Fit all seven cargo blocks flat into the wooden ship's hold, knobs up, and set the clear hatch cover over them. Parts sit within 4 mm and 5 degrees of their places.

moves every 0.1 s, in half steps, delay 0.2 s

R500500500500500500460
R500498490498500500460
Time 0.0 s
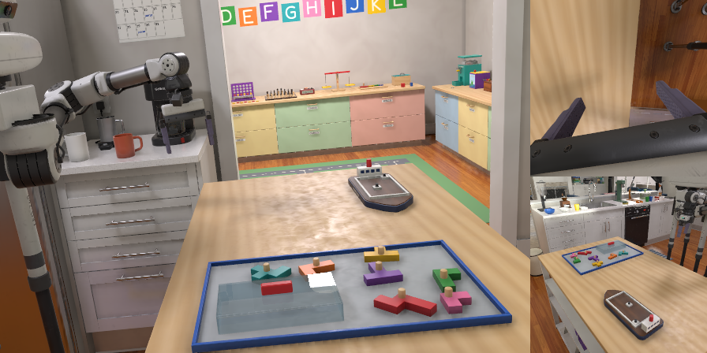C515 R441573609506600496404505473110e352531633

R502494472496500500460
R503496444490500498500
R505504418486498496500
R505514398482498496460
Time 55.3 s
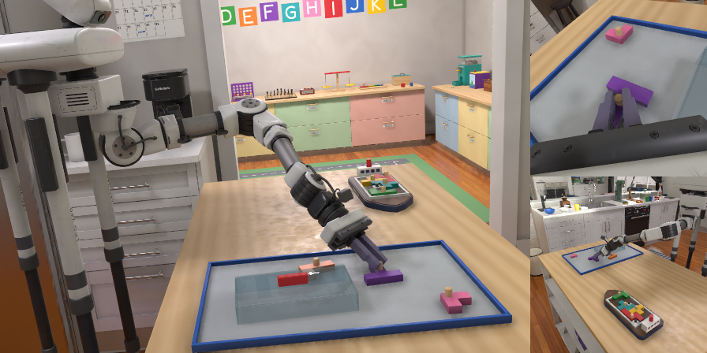C515 R549623504556558441427500431012e486555615

R500472500
R500454500
R498446498
R500462498e495456495
R500486500e497478496
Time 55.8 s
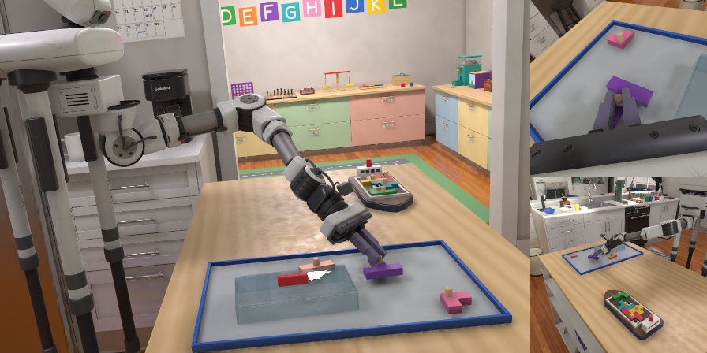C515 R549617504556559441427500431012e485548616

Re498496502
hold
R500498502
R505490515500496500500
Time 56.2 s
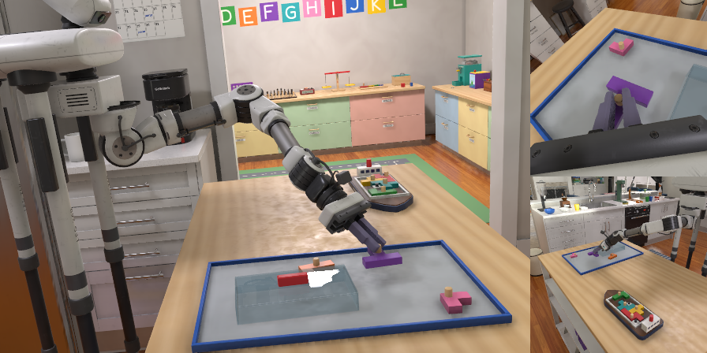C515 R549614504556559441428500431012e485545615

R513480536500488500500
R522476565500478500500
R528478588500470500500e480492546
R533482602498466500500e477492551
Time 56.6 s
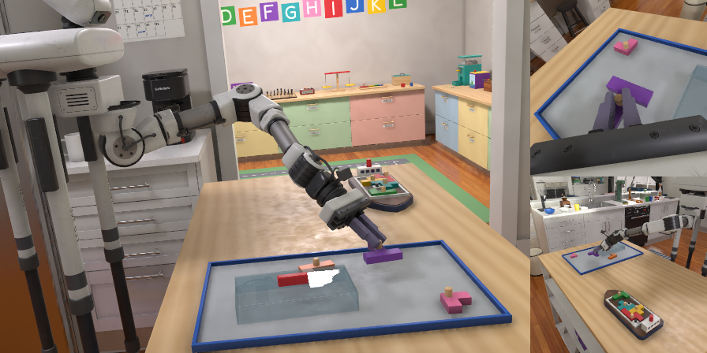C515 R551611509559559445432500427012e483544620

R536484609500462500500e475494551
R535486614500462500500e476496545
R535488614500460500500e475496543
R535490614500460500500e478496537
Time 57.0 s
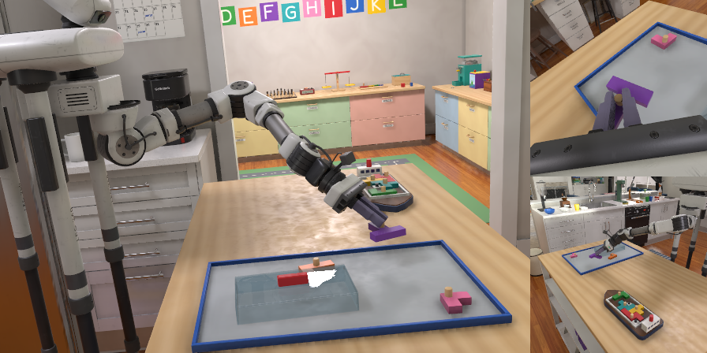C515 R558607530571559461452500412012e478543630

R535492614500462500500e479498532
R533492614500462500500e479496530
R533492614500462500500e482494524
R531492612500460500500e484494521
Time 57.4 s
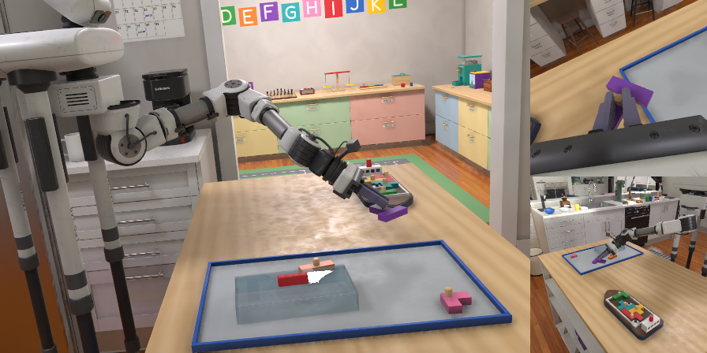C515 R565605554579559482478500402012e473542638

R531494614500460500500e487498517
R531496614500462500500e488498514
R531498614500462500500
R529498613500462500500
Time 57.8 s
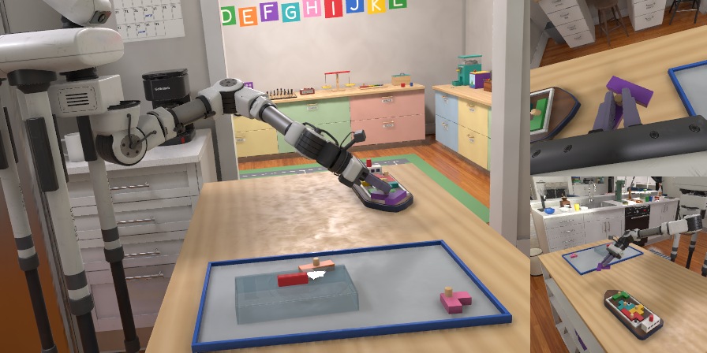C515 R572604578581559505507500400012e470541642

R529502613500462500500
R529504613500460500500e502506500
R527506613500460500500e505504495
R527508611500462500500
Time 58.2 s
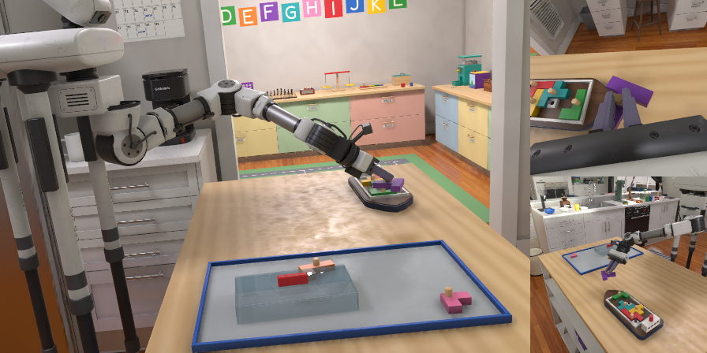C515 R577604599577559524530500405012e469543644

R526516609500464500500
R521524594502468500500
R515530572502474500500
R509532539500486500500
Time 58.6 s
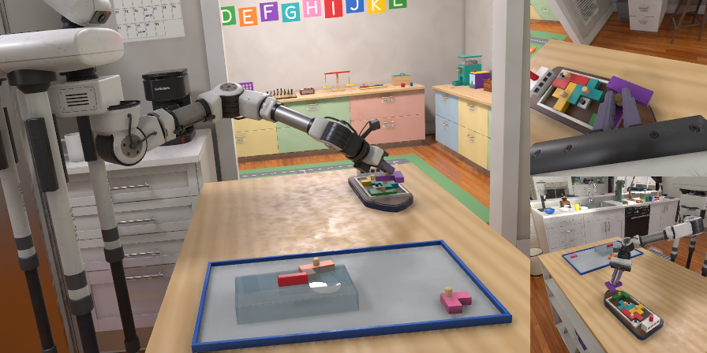C515 R583606625566559547558500418012e471547642

R505528513
R500520500500500500500
R500512500
hold
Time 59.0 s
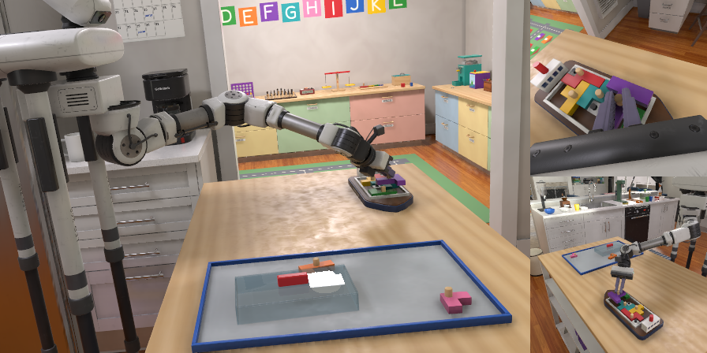C515 R585613633562559552565500424012e473551641

hold
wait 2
R502502502
R502504502
R502506502
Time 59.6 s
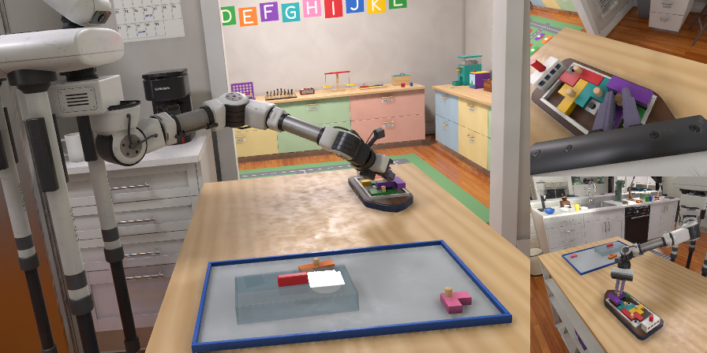C515 R585614633561559552565500424012e473552641

R500506500
R500508500
R500508500
R500510500
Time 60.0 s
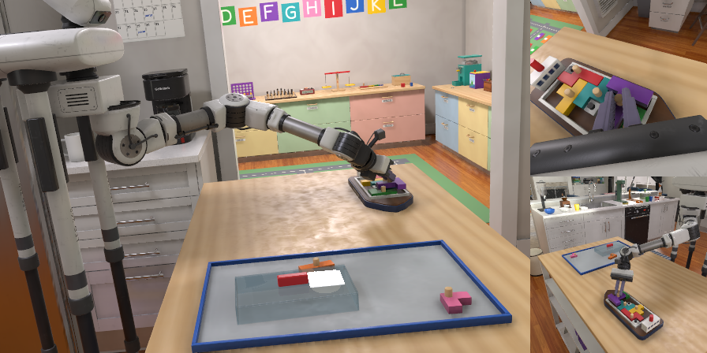C515 R585615633561559552565500424012e473553641

R500510500
R500510500
R500510500
R500510500
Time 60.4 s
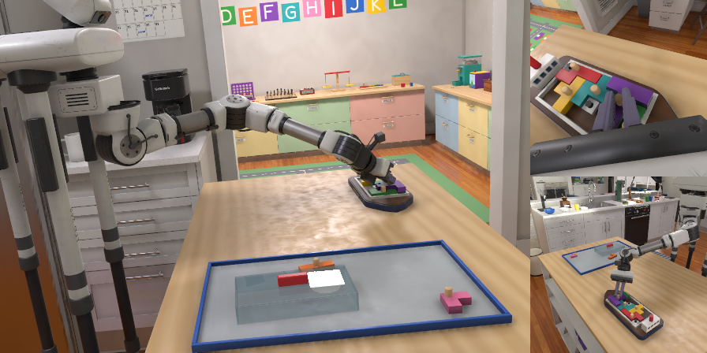C515 R585617633561559552565500424012e473554641

R500510500
hold
hold
R500500500
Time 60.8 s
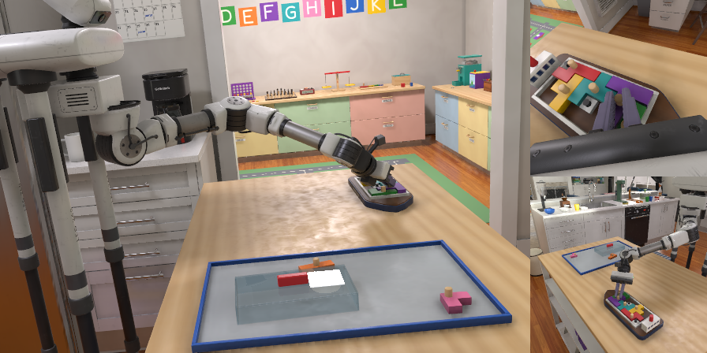C515 R585619633562559552565500424012e474555640

hold
R500500500500500500510
R500500500500500500508
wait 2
R500498500
R500482500
